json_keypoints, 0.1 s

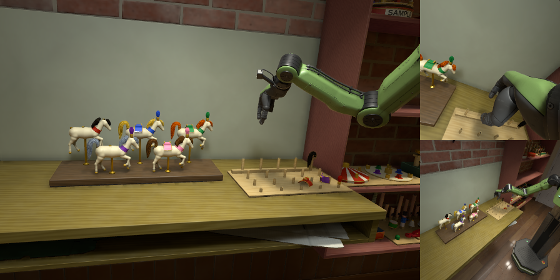R 498 -478 238, 17 -8 -98, 21 -97 11, 24, tips 15 20 124, 15 74 125, 6 44 74, -10 40 66. Base. Camera 489 585 412, 17 -95 -25, -98 -19 7
{"arm": {"points": [478.2, -468.3, 355.9, 493.6, -456.0, 235.4, 502.7, -499.2, 240.4], "thumb": [15.1, 19.6, 124.3], "index": [15.5, 74.5, 125.2], "middle": [6.3, 43.6, 73.8], "ring": [-10.3, 40.2, 65.6]}, "base": [0.0, 0.0, 0.000]}

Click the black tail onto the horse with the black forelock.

{"arm": {"points": [478.6, -467.9, 356.0, 493.7, -455.6, 235.6, 502.9, -498.9, 240.5], "thumb": [15.2, 19.7, 124.3], "index": [15.4, 74.2, 125.2], "middle": [6.3, 43.7, 73.8], "ring": [-10.3, 40.3, 65.0]}, "base": [-57.2, 1.0, -0.040]}
